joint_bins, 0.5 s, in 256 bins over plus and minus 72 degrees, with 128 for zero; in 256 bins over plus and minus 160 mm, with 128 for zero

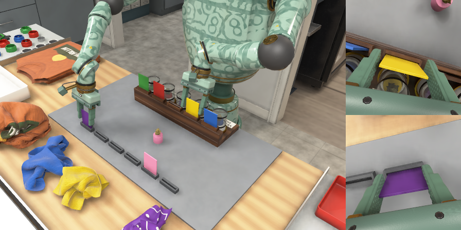R joints 79 22 -113 53 -106 60 -159, 589 -222 904, 17 0 -99, -1 -100 0, 56. L joints 83 23 -116 124 76 -94 145, 333 80 967, 30 3 -95, 7 -100 0, 66. Torso joints 453. Base. Camera 1089 627 1646, -61 -51 -61, -65 76 2

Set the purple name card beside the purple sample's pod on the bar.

138 135 126 145 124 133 136 120 130 128 129 130 130 127 129 153 128 128 128 128
